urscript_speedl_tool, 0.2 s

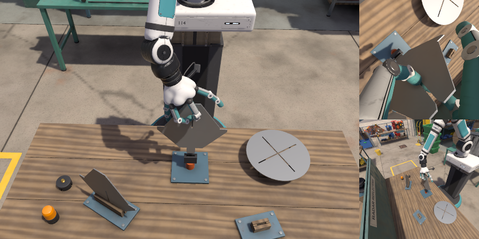R 47 691 640, 41 90 -13, -8 -10 -99, 1, tips 0 -7 132, 89 -29 145, 6 7 133, -6 7 133, -90 -29 145. Base. Camera 976, 1 74 67, 100 -1 0

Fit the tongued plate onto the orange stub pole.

speedl(in_tool([-0.003, 0.000, 0.016, 0.12, 0.00, -0.04]), a=5)
rq_move(238)
set_thumb([0.000, 0.000, 0.000])
set_index([0.000, 0.000, 0.000])
set_middle([0.000, 0.000, 0.000])
set_ring([0.000, 0.000, 0.000])
set_little([0.000, 0.000, 0.000])
set_base([0.000, 0.000, 0.00])
